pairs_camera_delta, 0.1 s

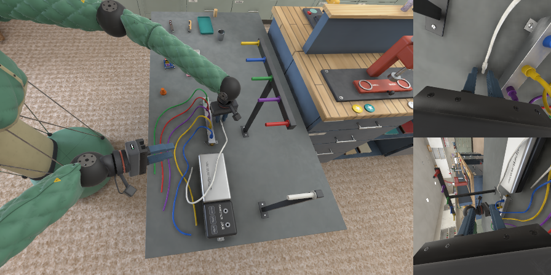R -115 42 564, 85 -18 49, -27 66 71, 33. L 66 -86 869, -8 45 89, -95 24 -20, 22. Camera 742, 8 -45 -89

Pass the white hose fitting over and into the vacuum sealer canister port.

R: position x=+0 y=+0 z=+0 | L: position x=+0 y=+1 z=+0 rotation rx=+0.0 ry=+0.2 rz=+0.0
